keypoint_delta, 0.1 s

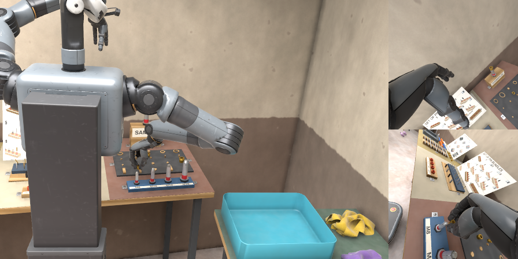R -168 781 1452, 0 100 1, -93 0 38, 5, tips 17 35 123, 24 57 125, 6 57 124, -13 41 59. L -367 328 1664, 0 100 0, 11 0 -99, 96, tips 17 13 122, 29 -106 123, 6 -107 125, -18 -107 121. Camera 875, 3 38 92, 100 -9 0

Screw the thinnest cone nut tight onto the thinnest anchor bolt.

R503501498489501503498500499t500505498i500497499m500498499r500500501 L500500500
